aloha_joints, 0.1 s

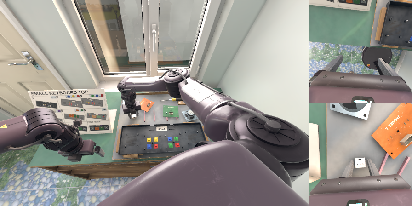R joints 72 18 -102 51 -66 -3 -43, 573 -166 34, 0 0 -100, -23 -97 0, 42. L joints 104 32 -121 115 -64 2 139, 404 124 174, 0 0 -100, -50 -86 0, 110. Torso joints 768. Base. Head -33 51. Camera 121 -42 733, 52 -34 -78, -55 -84 0
[1.821, 0.566, -2.112, 2.003, -1.116, 0.027, 2.430, 1.00, 1.264, 0.321, -1.779, 0.894, -1.151, -0.044, -0.744, 0.38, 0.768, 0.000, 0.000, 0.000, -0.580, 0.891]

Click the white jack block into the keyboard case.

[1.821, 0.566, -2.112, 2.003, -1.116, 0.027, 2.430, 1.00, 1.264, 0.321, -1.779, 0.893, -1.152, -0.043, -0.747, 0.02, 0.768, 0.000, 0.000, 0.000, -0.580, 0.891]
